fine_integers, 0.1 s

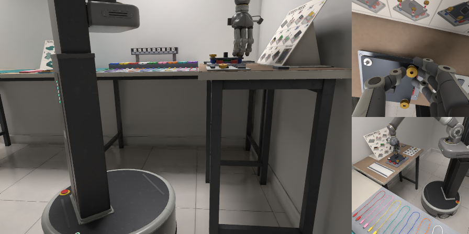R 632 -169 917, 0 0 -100, -51 -86 0, 24, tips 0 -21 175, 30 15 176, 0 26 178, -30 14 176. Base. Camera -254 -997 909, 51 82 -26, 85 -53 -2
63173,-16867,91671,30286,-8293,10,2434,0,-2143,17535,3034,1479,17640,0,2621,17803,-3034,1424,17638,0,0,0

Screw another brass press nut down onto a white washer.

63354,-16965,91658,27445,-15253,3,967,0,-1341,17207,3034,1507,17638,0,1459,17507,-3034,1414,17643,16,0,1
